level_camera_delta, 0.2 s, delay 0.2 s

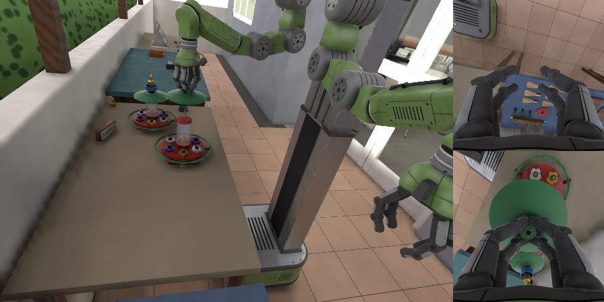R -109 339 933, 0 100 1, -65 1 -76, 0, tips 19 -6 145, 18 4 145, -18 6 145, -18 -4 145. L 361 327 291, 0 100 0, 38 0 -92, 36, tips 18 26 147, 18 -26 147, -18 -26 147, -18 26 147. Base. Camera 611, 7 54 84, 99 -13 0

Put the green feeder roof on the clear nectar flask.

R503511440499500501501t499519489i500473483m500473482r500526484 L500500499t500500500i500500500m500500500r500500500 B500500500
